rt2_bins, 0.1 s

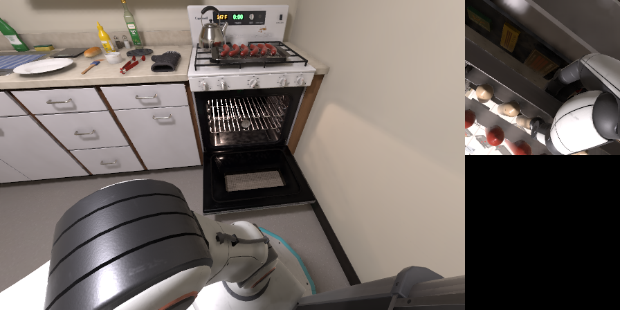R -92 696 896, -75 53 40, -33 23 -92, 32, tips 26 67 172, 30 119 178, 5 121 179, -18 117 173, -39 109 155. Base. Head -40 46. Camera 1 107 1252, 53 -45 -72, -64 -77 0

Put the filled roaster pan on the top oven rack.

0 128 128 129 128 127 128 199 128 128 128 128 128 128 128 128 128 128 128 128 128 127 128 128 128 128 128 128
